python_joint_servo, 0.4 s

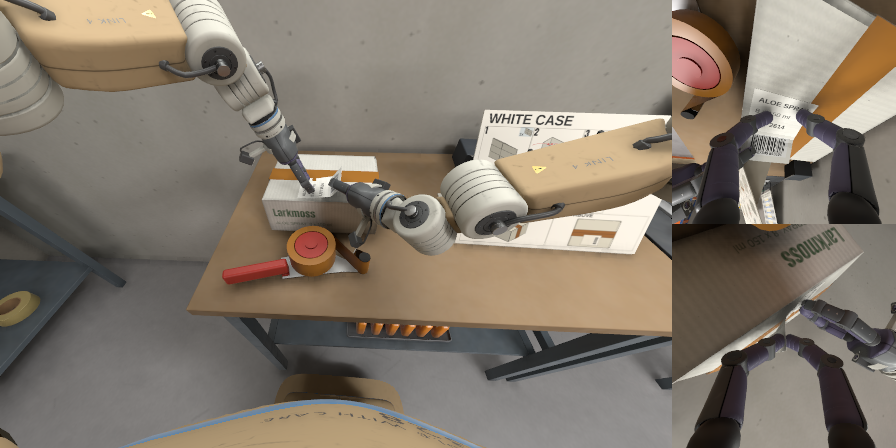R joints 105 16 -116 116 -16 -55 80, 494 26 140, 76 54 -36, -22 73 65, 0, tips 0 -6 145, 0 7 146. L joints 117 13 -114 70 -56 31 0, 524 102 125, 15 -34 -93, 92 40 1, 26, tips 0 22 145, 0 -21 145. Torso joints 447. Base. Head 4 48. Camera 104 6 455, 66 5 -75, 7 -100 0
right.servo_j([1.840, 0.280, -2.020, 2.027, -0.283, -0.951, 1.404])
right.gripper.move(0.000)
right.move_thumb(0.000, -0.006, 0.145)
right.move_index(0.000, 0.007, 0.146)
left.servo_j([2.045, 0.234, -1.996, 1.227, -0.983, 0.542, -0.004])
left.gripper.move(0.026)
left.move_thumb(0.000, 0.022, 0.145)
left.move_index(0.000, -0.021, 0.145)
torso.move(0.447)
base.move(0.000, 0.000, 0.000)
head.move(0.070, 0.839)

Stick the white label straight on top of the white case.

right.servo_j([1.905, 0.112, -1.843, 1.940, -0.921, -0.843, 1.838])
right.move_thumb(0.000, 0.000, 0.142)
right.move_index(0.000, -0.005, 0.141)
left.servo_j([2.031, 0.214, -1.993, 1.216, -0.978, 0.538, 0.005])
left.gripper.move(0.033)
left.move_thumb(0.000, 0.025, 0.146)
left.move_index(0.000, -0.025, 0.147)
